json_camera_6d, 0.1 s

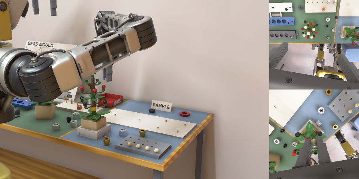R -99 -45 1268, 0 96 28, 46 25 -85, 14. L -358 -309 1373, 0 96 28, 74 19 -65, 110. Base. Camera 527, 0 -96 -28
{"right": {"position": [-0.099, -0.045, 1.268], "rotation": [0.886, -0.125, 0.447, 0.464, 0.247, -0.851], "gripper": 0.014}, "left": {"position": [-0.358, -0.309, 1.373], "rotation": [0.673, -0.203, 0.712, 0.740, 0.190, -0.645], "gripper": 0.110}, "base": [0.000, 0.000, 0.000]}

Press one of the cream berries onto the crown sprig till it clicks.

{"right": {"position": [-0.129, -0.070, 1.281], "rotation": [0.863, -0.136, 0.486, 0.505, 0.239, -0.829], "gripper": 0.007}, "left": {"position": [-0.358, -0.309, 1.373], "rotation": [0.673, -0.203, 0.712, 0.740, 0.189, -0.645], "gripper": 0.110}, "base": [0.000, 0.000, 0.000]}
